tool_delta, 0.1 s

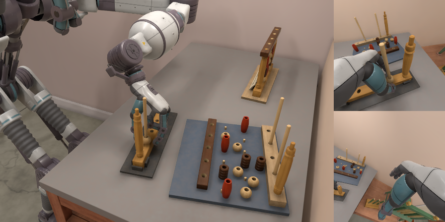R -195 115 421, 0 100 0, 89 0 -46, 119, tips 21 -14 152, 30 130 154, 6 130 155. L -61 566 677, -19 92 -35, -96 -10 25, 23, tips 21 -28 153, 22 -87 155, 9 -54 89. Base. Camera 627, 0 57 82, 100 0 0

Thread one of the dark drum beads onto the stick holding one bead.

R500500500t500500500 L499500490500500500501t500500500m500500503
